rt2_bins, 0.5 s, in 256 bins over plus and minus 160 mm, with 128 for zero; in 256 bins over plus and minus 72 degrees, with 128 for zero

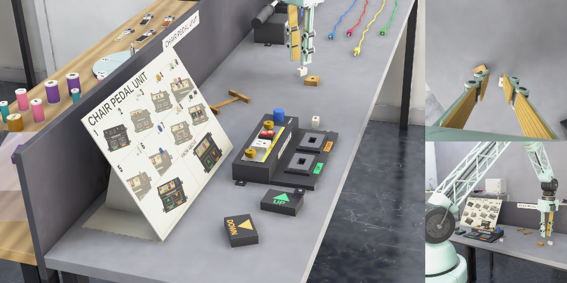R 767 -258 81, -1 2 -100, 83 -56 -2, 37. Camera 274 1689 864, 33 -82 -47, -94 -35 -6

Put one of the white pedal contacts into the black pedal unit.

0 130 105 117 128 128 129 202
